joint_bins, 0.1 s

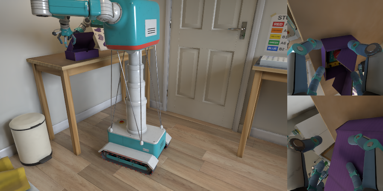R joints 67 30 -53 73 -84 54 32, 571 7 943, 13 76 -64, -97 -5 -26, 69, tips 0 -40 123, 40 0 123, 0 42 123, -40 0 124. L joints 79 64 -75 118 -103 58 108, 471 162 948, 33 -32 -89, 82 56 10, 66, tips 0 40 123, 40 0 123, 0 -40 123, -56 0 120. Torso joints 427. Base. Camera -653 1260 1133, 39 -84 -38, -91 -42 0

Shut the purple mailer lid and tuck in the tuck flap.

127 125 128 120 129 128 125 143 128 128 128 128 128 128 128 128 128 128 128 128 132 125 127 126 136 138 129 133 128 128 128 128 128 128 128 128 128 131 128 128 128 128 128 128
